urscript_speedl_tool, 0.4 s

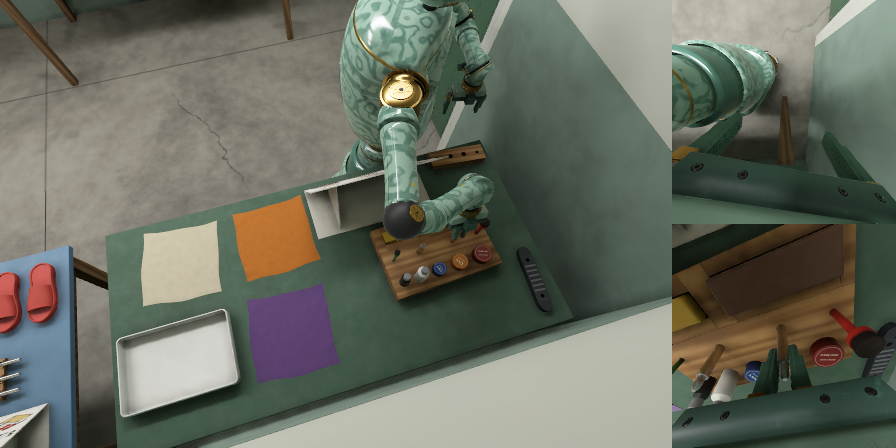R 379 1093 428, 5 97 -25, 97 1 23, 15. L 471 1153 965, 0 100 0, 100 0 5, 110. Base. Camera 2000, 0 92 39, 100 0 0

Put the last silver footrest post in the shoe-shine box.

speedl(in_tool([0.006, 0.000, 0.020, 0.00, 0.00, 0.00]), a=5) # right
rq_move(255) # right
speedl(in_tool([0.000, 0.000, 0.000, 0.00, 0.00, 0.00]), a=5) # left
rq_move(0) # left
set_base([0.000, 0.000, 0.000])
